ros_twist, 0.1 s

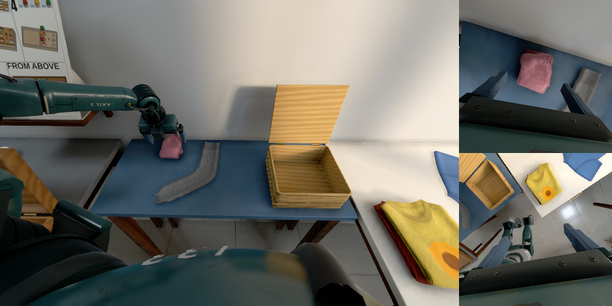R 371 -309 513, 0 0 -100, 0 -100 0, 110. L 485 441 74, 25 11 -96, 42 -91 0, 110. Base. Head 23 46. Camera 104 31 531, 64 27 -72, 39 -92 0

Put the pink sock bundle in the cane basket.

right_twist: {linear: {x: 0.000, y: 0.000, z: 0.000}, angular: {x: 0.00, y: 0.00, z: 0.00}}
right_gripper: {position: 0.110}
left_twist: {linear: {x: 0.031, y: 0.007, z: -0.130}, angular: {x: 0.00, y: 0.00, z: 0.00}}
left_gripper: {position: 0.110}
cmd_vel: {linear: {x: 0.000, y: 0.000}, angular: {z: 0.00}}
head: {pan: 0.00, tilt: 0.00}
